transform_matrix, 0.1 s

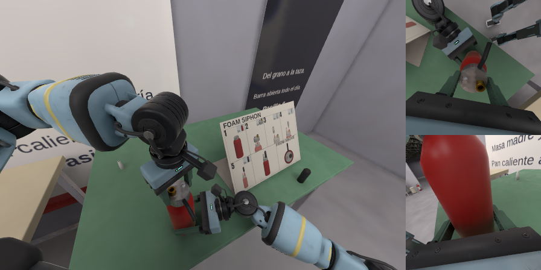R 368 129 55, -29 94 -19, 95 30 1, 76. L 371 120 204, 0 0 -100, -85 53 0, 58. Base. Head 12 37. Camera 200 18 522, 78 17 -60, 21 -98 0
right matrix: -0.063 0.955 -0.291 0.368 0.180 0.297 0.938 0.129 0.982 0.006 -0.190 0.055; gripper: 0.076
left matrix: -0.528 -0.849 -0.001 0.371 -0.849 0.528 -0.003 0.120 0.003 0.000 -1.000 0.204; gripper: 0.058
base: 0.000 0.000 0.000
head: 0.210 0.647

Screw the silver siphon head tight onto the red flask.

right matrix: -0.063 0.954 -0.292 0.368 0.180 0.298 0.937 0.129 0.982 0.007 -0.191 0.055; gripper: 0.064
left matrix: -0.860 -0.509 0.006 0.371 -0.509 0.860 -0.002 0.119 -0.004 -0.005 -1.000 0.203; gripper: 0.052
head: 0.208 0.647
